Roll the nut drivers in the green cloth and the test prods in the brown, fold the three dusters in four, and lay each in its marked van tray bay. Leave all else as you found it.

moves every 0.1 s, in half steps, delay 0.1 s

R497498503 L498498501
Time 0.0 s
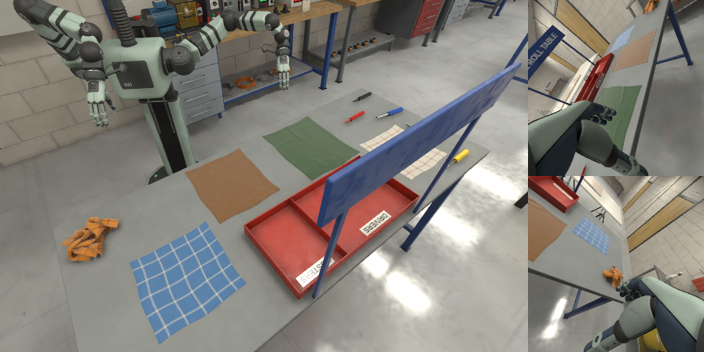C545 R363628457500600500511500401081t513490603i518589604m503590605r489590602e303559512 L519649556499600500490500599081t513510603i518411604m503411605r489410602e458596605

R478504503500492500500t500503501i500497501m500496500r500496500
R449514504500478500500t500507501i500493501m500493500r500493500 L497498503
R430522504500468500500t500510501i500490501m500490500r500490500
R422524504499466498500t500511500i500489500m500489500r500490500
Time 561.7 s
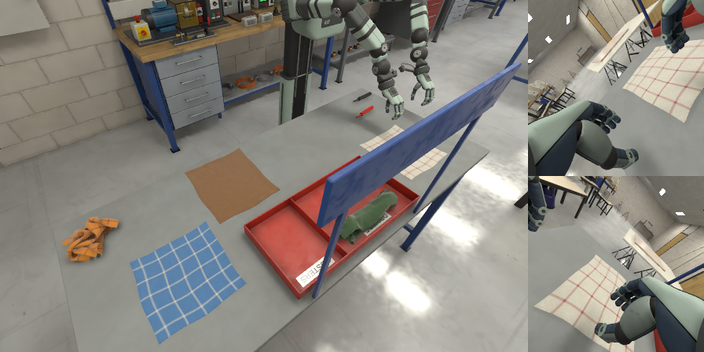C545 R640661509512599501547496412041t513513604i518566605m503566606r490566602e574566548 L679661536494599491452505588046t513490604i518431605m504432605r489431602e671569616

R484510556499494504500 L467506574502496499500t500498500i500502500r500501500
R482512556499494504500 L466506578502496499500r500501500
R482514554499494504500 L470508575504496499500t500495499i500503500m500502500
R484514554499494504500 L469508573504496499500t500499500i500500501m499500500
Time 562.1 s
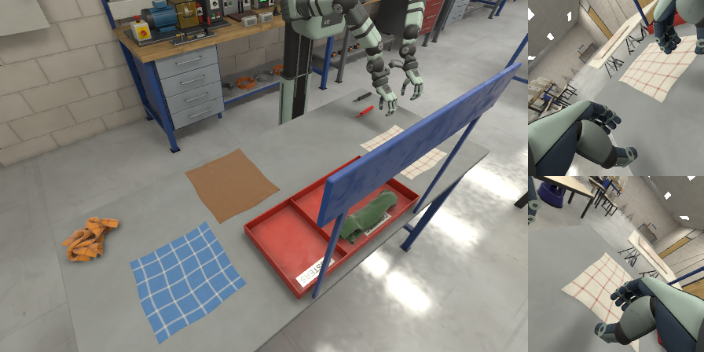C545 R636665522508600501552497415041t513513604i518566605m503566606r490566602e575563549 L671664554495600493449504586041t513487604i518434605m504433605r489433602e675563623

R486514553499492504500 L467508572504496499500t500495500i500503500m500501500
R484514554499494504500 L467508574502494499500t500502500i500500501m500501500e512498519
R482512554499494504500 L467508574503494501500t500502500i500500499
R482512554499494504500 L467508574503496501500i500499500
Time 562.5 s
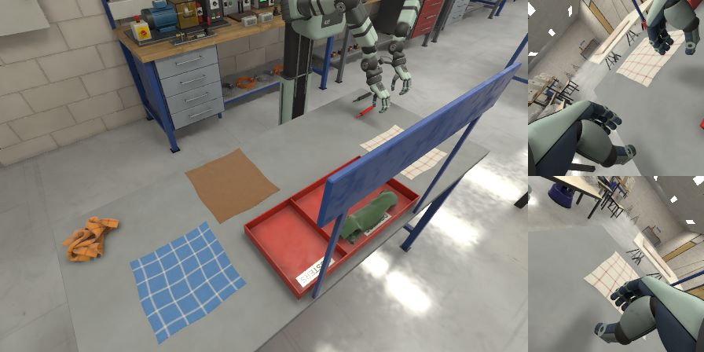C545 R633668534505600501556498417041t513513604i518566605m503566606r490566602e578562552 L664666570495600494446502584039t513486604i518435606m503434605r489434602e677561627

R484514554499494504500 L467508574504496499500
R482516554499494504500 L465508574504496499500
R482514554499494504500 L467510574504496499500
R483512550499494504500 L470508569502496499500
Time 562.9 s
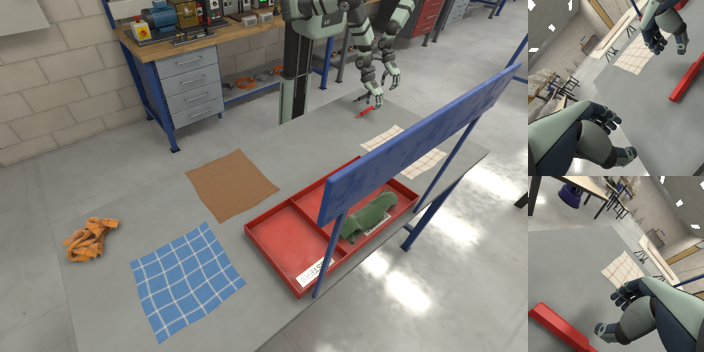C545 R630671544502600500560499420041t513513604i518566605m503566606r490566602e581563554 L658667584496600496444501583040t513487604i518434605m503434605r489434602e678561628

R489508531499496503500 L478504543
R495502512 L490502516
L496500501502500499500
hold
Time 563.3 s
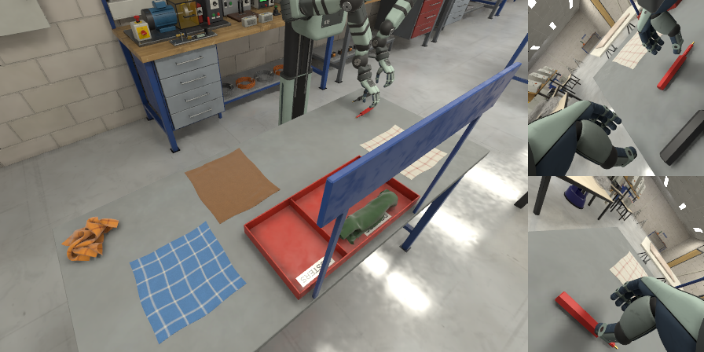C545 R628672549500600500561499421041t513513604i518566605m503566606r490566602e583564557 L655668591496600496443500582040t513487604i518434605m503434605r489434602e678562627

hold
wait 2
L496500501
L496502499
hold
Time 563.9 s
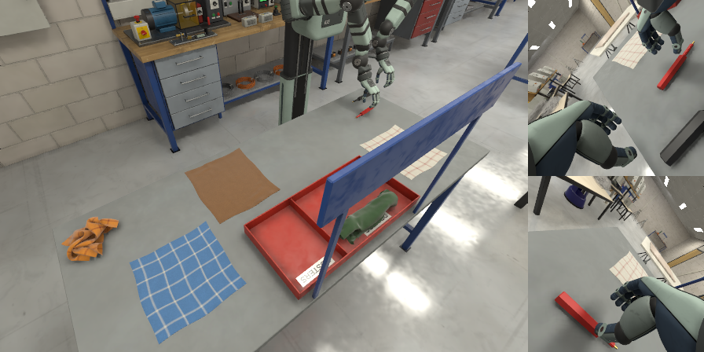C545 R628672549500600500561500421041t513513604i518566605m503566606r490566602e583564557 L655669591496600497443500582040t513487604i518434605m503434605r489434602e677562626

hold
hold
R499508509500496500500
R501518516501492502500
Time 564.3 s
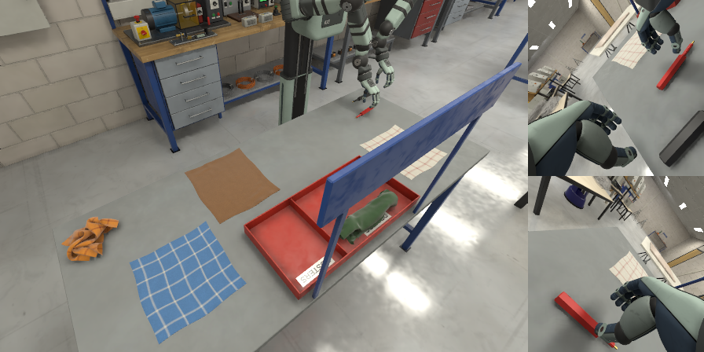C545 R628673550500600500562500422041t513513604i518566605m503566606r490566602e584564557 L655669591496600497443500582040t513487604i518434605m503434605r489434602e677562626

R504522518501490502500
R503522516500492500500
R501522510
R497522505
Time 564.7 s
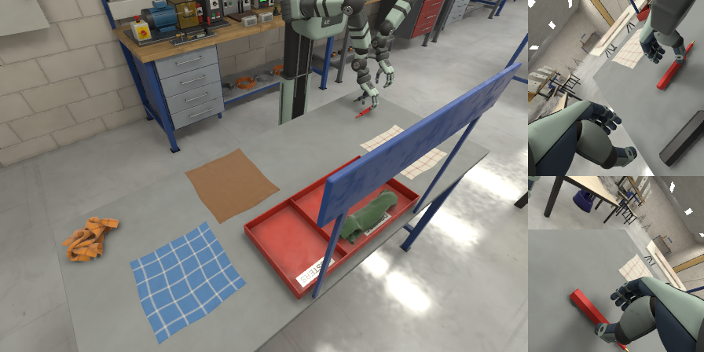C545 R629678553500600500566500425041t513513604i518566605m503566606r490566602e586568558 L655669591496600497443500582040t513487604i518434605m503434605r489434602e677562626

R496522501
R498520501
R498512501
hold
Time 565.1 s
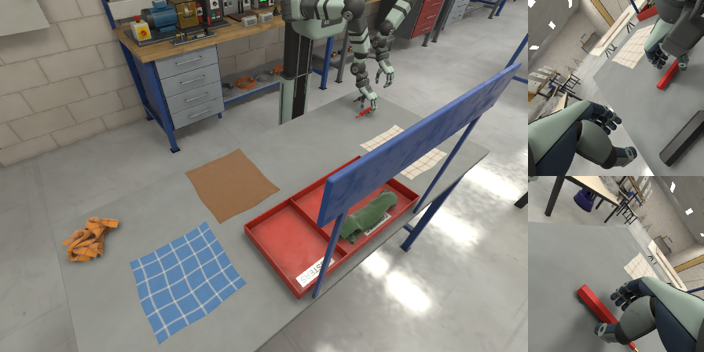C545 R629682553500600500566500425041t513513604i518566605m503566606r490566602e587572558 L655669591496600497443500582040t513487604i518434605m503434605r489434602e677562626

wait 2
R496500501
R498504501
R498508501
R498508501
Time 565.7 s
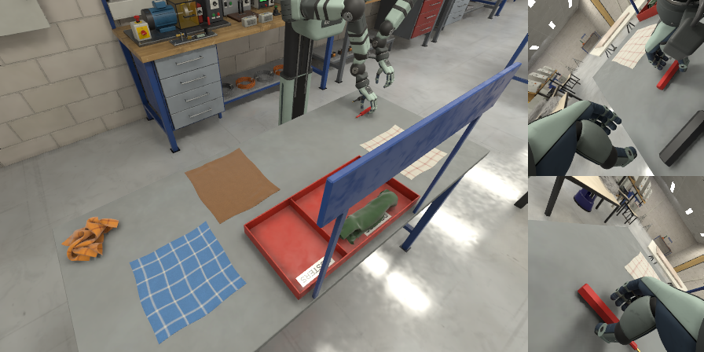C545 R629683553500600500566500425041t513513604i518566605m503566606r490566602e587573558 L655669591496600497443500582040t513487604i518434605m503434605r489434602e677562626

R496508501
R496508501
R498508501
R498506501
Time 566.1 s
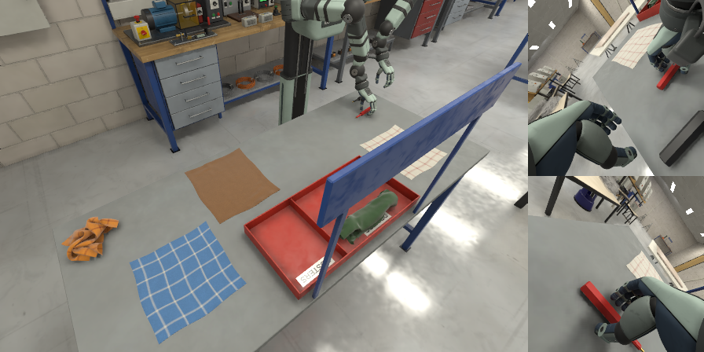C545 R629685553500600500566500425041t513513604i518566605m503566606r490566602e587575558 L655669591496600497443500582040t513487604i518434605m503434605r489434602e677562626

R498506501
R499508503
R496498501
R496498501t500501500
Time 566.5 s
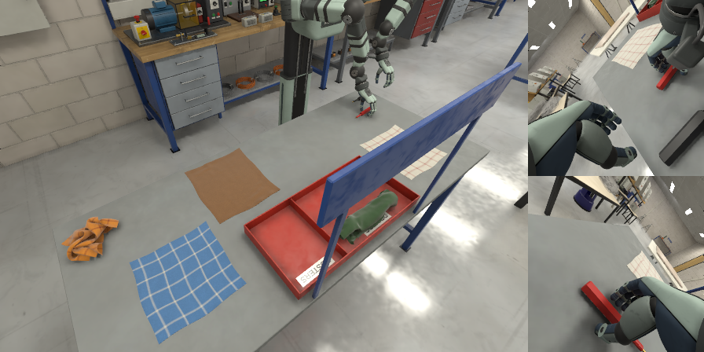C545 R629686553500600500566500425041t512512604i518566605m503566605r490566602e587575558 L655669591496600497443500582040t513487604i518434605m503434605r489434602e677562626

hold
hold
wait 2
R499498503t500503500i500497500m500497500r500497500
Rt500505500i500495500m500495500r500495500
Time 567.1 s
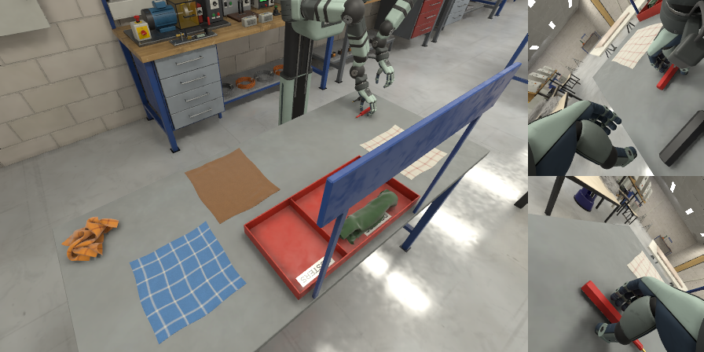C545 R629686553500600500566500425040t513513604i518566605m503566605r490566602e587575558 L655669591496600497443500582040t513487604i518434605m503434605r489434602e677562626

Ri500495500m500495500r500495500
Rt500504500i500495500m500494500r500495500
Rt500504500i500495500m500494500r500495500
Rt500504500i500495500m500494500r500495500
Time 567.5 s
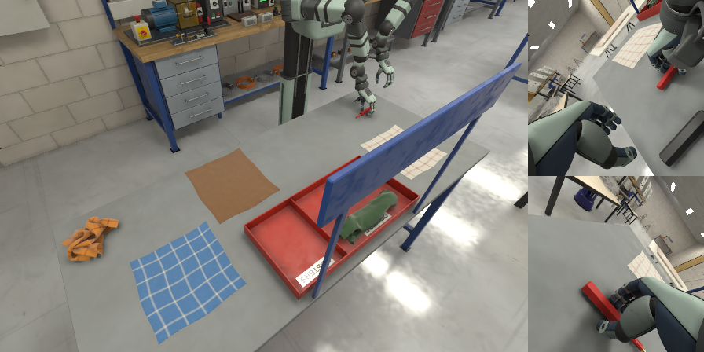C545 R629686553500600500566500425030t513517604i518560605m503560606r490561602e587575558 L655669591496600497443500582040t513487604i518434605m503434605r489434602e677562626

Rt500504500i500495500m500494500r500495500
Rt500504500i500495500m500494500r500495500
Rt500504500i500495500m500494500r500495500
Rt499500500i500494500m500499500r500495500
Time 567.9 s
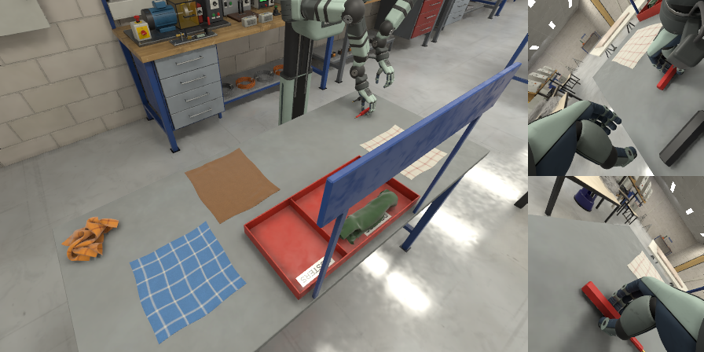C545 R629686553500600500566500425020t513522605i518554605m503553606r490554602e587575558 L655669591496600497443500582040t513487604i518434605m503434605r489434602e677562626

R496498501i500494500m500500499r500495500
Rt500508498i500496499m500497499r500494500
Rt502518495i500494497m500494498r500498499
Rt503524492i499492496m501493497r500497499
